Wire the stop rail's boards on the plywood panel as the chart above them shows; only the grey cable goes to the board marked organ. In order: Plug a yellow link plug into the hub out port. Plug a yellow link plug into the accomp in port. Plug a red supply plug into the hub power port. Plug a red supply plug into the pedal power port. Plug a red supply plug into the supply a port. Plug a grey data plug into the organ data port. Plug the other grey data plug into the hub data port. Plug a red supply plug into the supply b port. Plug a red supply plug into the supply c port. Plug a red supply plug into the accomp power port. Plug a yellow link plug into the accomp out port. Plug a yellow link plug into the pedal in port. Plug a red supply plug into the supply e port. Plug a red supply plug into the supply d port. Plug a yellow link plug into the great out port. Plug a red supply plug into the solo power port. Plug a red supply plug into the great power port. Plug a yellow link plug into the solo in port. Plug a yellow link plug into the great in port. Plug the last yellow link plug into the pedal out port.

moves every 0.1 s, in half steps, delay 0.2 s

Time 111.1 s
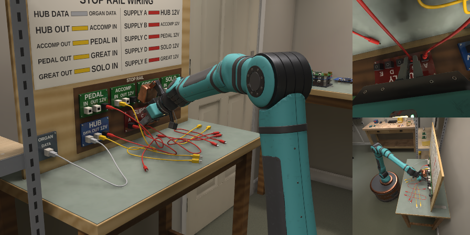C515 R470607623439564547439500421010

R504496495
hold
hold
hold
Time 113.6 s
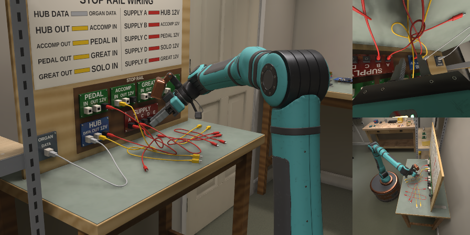C515 R481597592426567496506501400032

R493480425498446498500
R492482425501446498500
R493484425501446498500
R494486425501446498500
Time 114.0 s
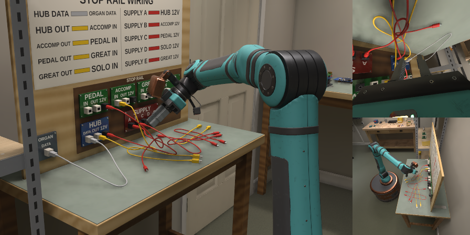C515 R480594581431568475534500406032

R494490425501446498500
R493496425501446498500
R494504426502446497500
R494522430501448496500
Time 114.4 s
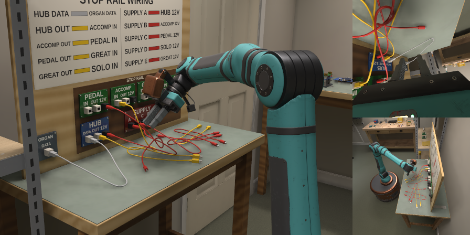C515 R479592570441569458559501419032

R495546434500450497500
R495568446500460497500
R495586461
R497588475500488500500
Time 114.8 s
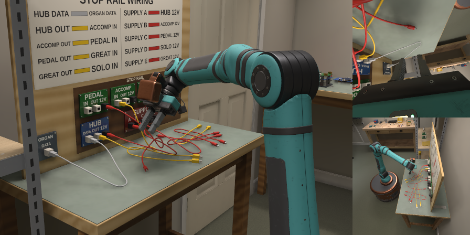C515 R478595559456571444579500439032

R499576487
R500554493
R502530496
R501512497
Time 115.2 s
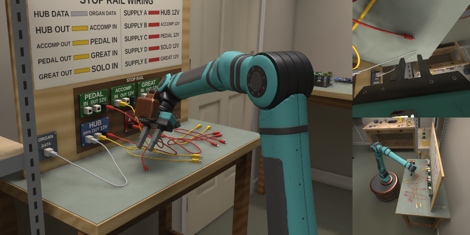C515 R477608554463570440585500447032

hold
R501500497
hold
hold
